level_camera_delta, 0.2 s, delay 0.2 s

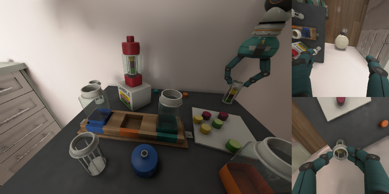R 359 153 349, 0 100 0, -78 0 62, 34, tips 0 -27 146, 12 24 147, -12 25 147. L -399 -62 268, 0 100 1, -100 0 5, 126, tips 0 75 145, 12 -74 147, -12 -74 147. Base. Head 4 33. Camera 255, 0 55 84, 100 0 0

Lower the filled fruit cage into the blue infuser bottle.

R497492500500500500483t500508498i500493498m500495500 L500500500 B500500500
